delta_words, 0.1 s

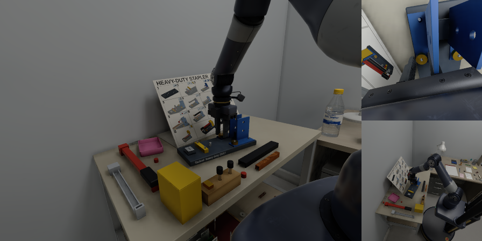R 146 276 636, -1 100 0, 56 1 -83, 29. Camera 318, -2 31 95, 100 8 0

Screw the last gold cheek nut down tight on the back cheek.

R down 1 ccw 5 close 27
